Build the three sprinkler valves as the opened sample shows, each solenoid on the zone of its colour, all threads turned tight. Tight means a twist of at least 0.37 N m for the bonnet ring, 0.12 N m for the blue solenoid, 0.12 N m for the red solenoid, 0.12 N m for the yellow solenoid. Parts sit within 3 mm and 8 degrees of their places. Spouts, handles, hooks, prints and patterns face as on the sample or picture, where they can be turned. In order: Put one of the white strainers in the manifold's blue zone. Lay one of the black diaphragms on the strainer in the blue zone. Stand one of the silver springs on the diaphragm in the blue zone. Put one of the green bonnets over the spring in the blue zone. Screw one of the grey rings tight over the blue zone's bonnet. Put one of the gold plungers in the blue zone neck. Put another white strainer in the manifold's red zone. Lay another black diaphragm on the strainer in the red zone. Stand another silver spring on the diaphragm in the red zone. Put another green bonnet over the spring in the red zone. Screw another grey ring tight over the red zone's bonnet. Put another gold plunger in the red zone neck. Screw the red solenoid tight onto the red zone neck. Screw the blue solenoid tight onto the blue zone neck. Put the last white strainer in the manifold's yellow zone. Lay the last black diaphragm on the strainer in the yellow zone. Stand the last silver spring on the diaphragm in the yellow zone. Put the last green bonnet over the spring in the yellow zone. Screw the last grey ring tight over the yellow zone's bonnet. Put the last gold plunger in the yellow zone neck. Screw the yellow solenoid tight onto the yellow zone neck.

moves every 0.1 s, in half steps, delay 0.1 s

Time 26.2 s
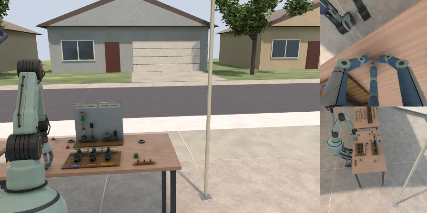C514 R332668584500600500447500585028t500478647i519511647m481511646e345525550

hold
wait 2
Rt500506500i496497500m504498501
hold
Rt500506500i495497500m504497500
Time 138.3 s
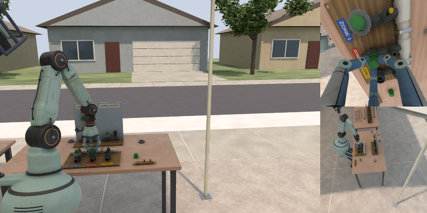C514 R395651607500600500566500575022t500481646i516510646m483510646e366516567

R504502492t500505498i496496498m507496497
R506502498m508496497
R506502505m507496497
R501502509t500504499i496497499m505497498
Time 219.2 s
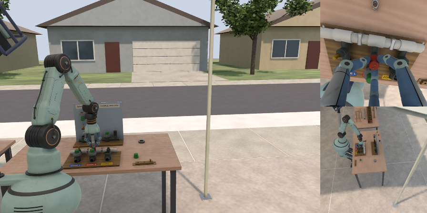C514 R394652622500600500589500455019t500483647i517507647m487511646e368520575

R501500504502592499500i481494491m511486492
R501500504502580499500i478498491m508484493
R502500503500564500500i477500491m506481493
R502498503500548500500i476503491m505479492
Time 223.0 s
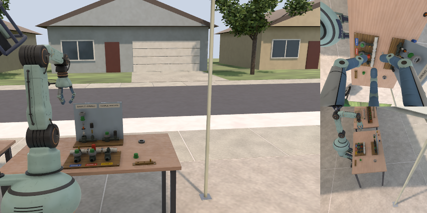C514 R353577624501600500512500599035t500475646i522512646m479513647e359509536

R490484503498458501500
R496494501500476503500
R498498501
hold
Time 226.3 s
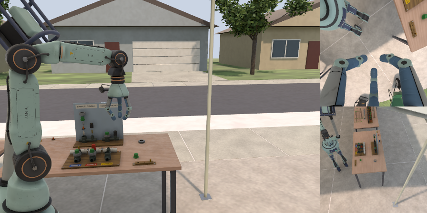C514 R456574514500600500583500555035t500475646i522512646m479513647e383509466

B500499497
B505498501
B510495501
B514492501
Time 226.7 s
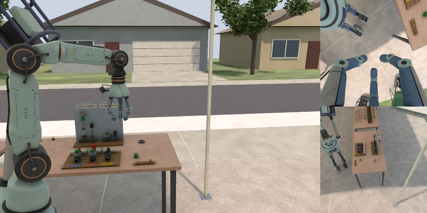C514 R458574514500600500584500555035t500475646i522512646m479513647e385509466

R502500499 B519490500
B524488500
B529485501
B533482502
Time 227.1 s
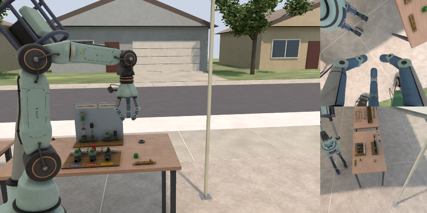C514 R467574515500600500584500555035t500475646i522512646m479513647e393509467

B537480502
B541478501
B545477501
B549475502
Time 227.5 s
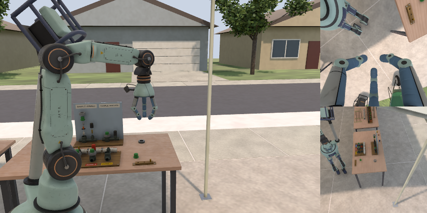C514 R489574518500600500583500555035t500475646i522512646m479513647e416509469

B552474502
B554472502
B557470502
B559469503
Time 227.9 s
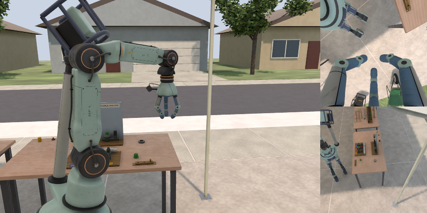C514 R512574521500600500583500556035t500475646i522512646m479513647e436509472

B561469503
B562468503
B564467502
B564467502
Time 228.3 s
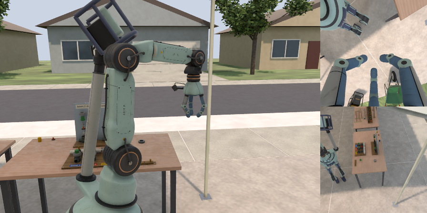C514 R546574526500600500582500557035t500475646i522512646m479513647e474509476

B565466502
B564466503
B565466503
B564467503
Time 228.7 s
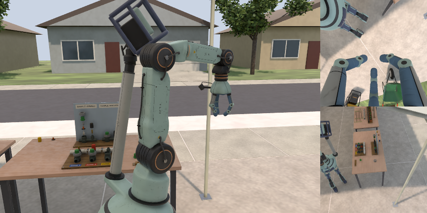C514 R574574530500600500582500557035t500475646i522512646m479513647e498509479

B563468502
B562468502
B560469502
B558470503
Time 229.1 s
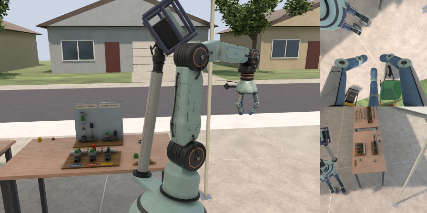C514 R604574535500600500582500558035t500475646i522512646m479513647e529509484

B555471502
B552473502
B549475502
B546476502
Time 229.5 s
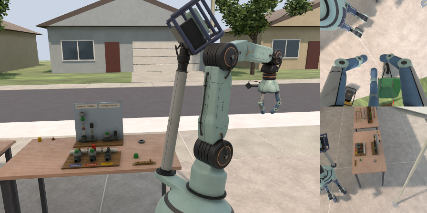C514 R630574539500600500581500558035t500475646i522512646m479513647e556509487

B542478502
B537481501
B533483501
B529485501
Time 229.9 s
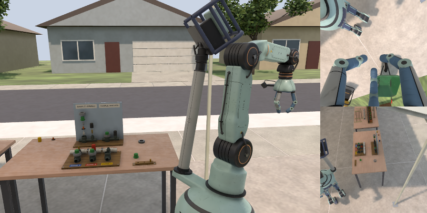C514 R650574542500600500581500559035t500475646i522512646m479513647e577509491

B524487501
B520490501
B515493501
B510495501
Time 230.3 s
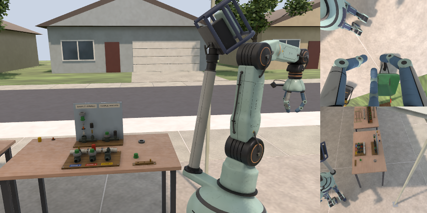C514 R662574545500600500581500559035t500475646i522512646m479513647e591509493

B505497500
hold
B503500501
B508500503
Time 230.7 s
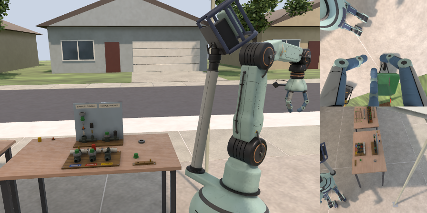C514 R663574545500600500581500559035t500475646i522512646m479513647e593509493

B512500505
B516501506
B520501508
B523501509
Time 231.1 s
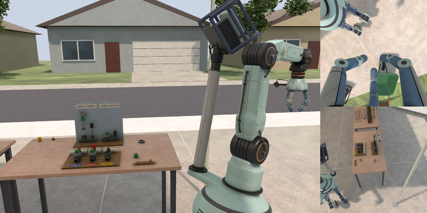C514 R667574549500600500580500560035t500475646i522512646m479513647e596509496

B527501510
B531501512
B534501514
B536501515
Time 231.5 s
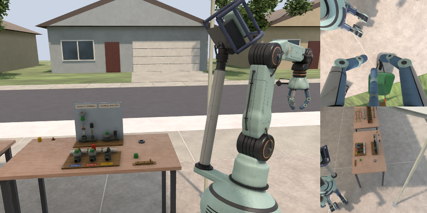C514 R674574560500600500578500563035t500475646i522512646m479513647e605509503

B540502515
B544502517
B546502518
B549502519
